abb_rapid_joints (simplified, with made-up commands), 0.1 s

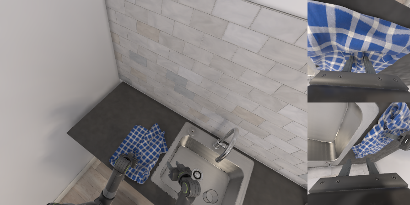R joints 37 -3 107 31 -104 -6, 586 -38 319, 40 58 -71, -63 74 24, 46. L joints 14 -9 121 -16 -106 9, 504 200 190, 46 9 -89, -22 97 -2, 33. Torso joints 760. Camera 313 -25 1267, 49 28 -83, 56 -83 6
T_ROB_R: MoveAbsJ [37.1,-3.4,106.5,30.7,-104.4,-6.5], v10, fine, tool0;
T_ROB_R: g_MoveTo 46.1;
T_ROB_L: MoveAbsJ [14.2,-9.0,120.6,-15.5,-106.2,8.8], v10, fine, tool0;
T_ROB_L: g_MoveTo 32.9;
Set_torso [760.1];

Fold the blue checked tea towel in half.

T_ROB_L: MoveAbsJ [14.3,-8.8,120.6,-15.3,-106.4,8.8], v10, fine, tool0;
T_ROB_L: g_MoveTo 26.5;
